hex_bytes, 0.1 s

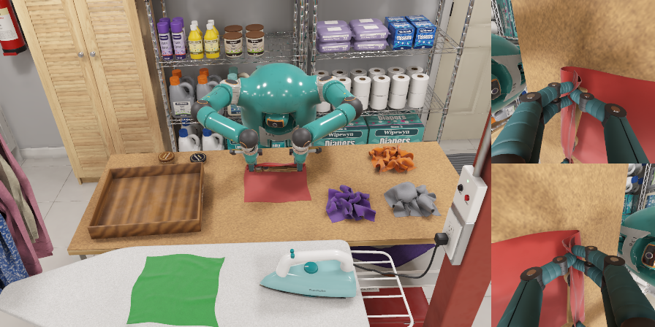R -30 1054 1467, 2 86 51, 4 -51 86, 0, tips 0 -4 142, 12 6 145, -12 5 145. L 164 1056 1457, 2 87 50, -3 50 -87, 0, tips 0 5 142, 12 -7 145, -12 -7 145. Base. Camera 1102, -3 58 81, 100 5 0

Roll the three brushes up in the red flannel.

8067EE7FB800800800FFF8007668408008808338008738337FE813806800800800FFF80089A840800780826800780827800800800
